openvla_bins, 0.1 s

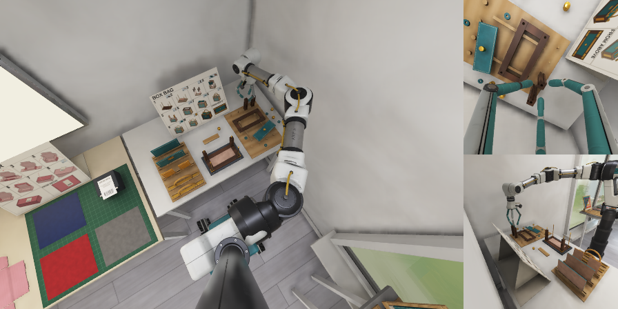R 94 -359 1225, 0 36 93, -50 -81 31, 40, tips 0 -26 200, 23 13 199, -23 13 200. Base. Camera 1156, 0 -36 -93

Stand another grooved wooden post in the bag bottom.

128 130 134 128 128 128 58 128 128 128 128 128 128 128 128 128 128 128 128
